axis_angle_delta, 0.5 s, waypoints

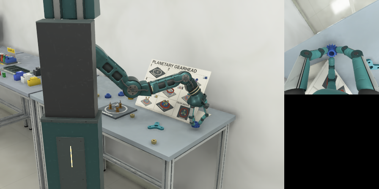R 175 -558 51, 0 -1 -100, 12 99 -1, 27, tips 0 -20 153, 20 11 153, -20 11 153. Base. Camera -1356 -342 745, 94 4 -34, 4 -100 1

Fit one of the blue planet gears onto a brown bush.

position: 5.0 8.2 5.3; rotation: 0.01 0.00 1.00 10.1; gripper: 1.2; thumb: 0.0 1.0 -0.4; index: -1.3 -0.7 -0.6; middle: 1.2 -0.7 -0.6
base: 0.0 0.0 0.0
